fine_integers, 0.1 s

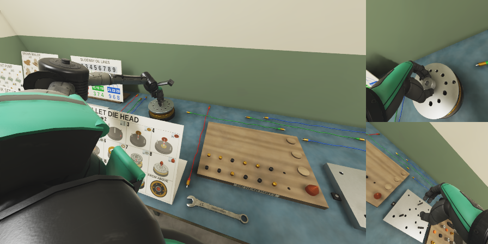R 603 -299 307, 1 0 -100, 87 50 1, 31, tips 15 23 124, 24 70 125, 6 70 125, -10 40 66, -21 39 60. L 489 653 93, 4 -2 -100, -71 -70 -2, 26, tips 15 -26 124, 24 -68 126, 5 -68 125, -10 -43 56, -22 -42 51. Base. Head 43 40. Camera 74 61 557, 54 52 -66, 69 -73 -2
60346,-29873,30651,15722,27094,39,3135,1457,2334,12441,2365,6951,12506,588,6988,12492,-995,4042,6573,-2139,3861,5980,48929,65326,9284,28986,-12067,660,2633,1464,-2642,12402,2390,-6775,12557,541,-6775,12491,-996,-4310,5606,-2202,-4186,5063,0,0,0,7576,7055

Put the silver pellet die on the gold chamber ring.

60154,-30117,30701,15720,27091,84,3141,1452,2337,12371,2367,6947,12508,588,6983,12496,-1001,4045,6569,-2114,3859,5990,48810,65207,9236,29012,-12065,661,1131,1906,-6832,10414,2060,-4379,11645,526,-4559,11328,-1012,-4291,5594,-2171,-4186,5054,5,-14,-3,7567,7054
